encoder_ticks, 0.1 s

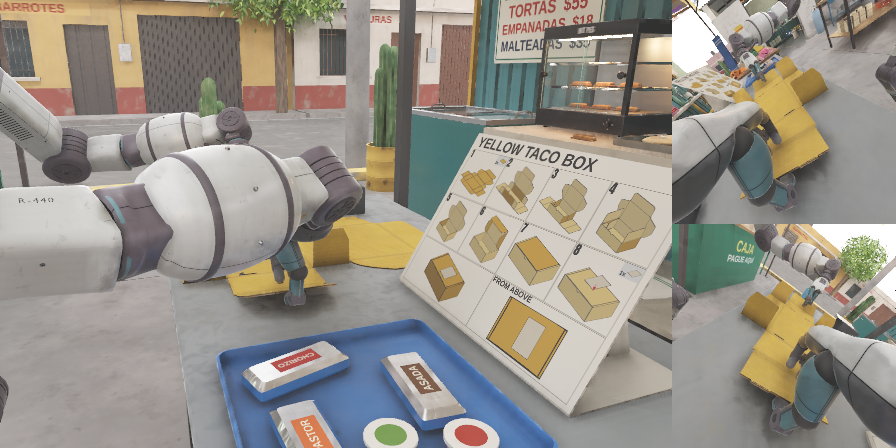R joints 62 51 -44 91 100 -71 -69, 667 -251 18, 1 12 -99, 1 99 12, 34, tips 23 21 139, 24 96 141, 9 54 93. L joints 53 38 -22 89 85 -89 -70, 678 253 18, -1 -11 -99, 2 99 -11, 34, tips 23 -21 139, 23 -96 140, 8 -54 93. Torso joints 460. Base. Camera 465 -1042 374, 33 90 -28, 94 -35 0
2752,2628,1542,3088,3183,1241,1262,34,23,21,139,24,96,141,9,54,93,2649,2476,1801,3056,3019,1039,1249,34,23,-21,139,23,-96,140,8,-54,93,460,0,0,2048

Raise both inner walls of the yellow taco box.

2767,2627,1544,3112,3177,1234,1298,34,23,20,139,23,96,141,9,54,92,2663,2473,1798,3080,3020,1030,1285,34,23,-21,139,23,-96,140,9,-54,92,461,0,0,2048
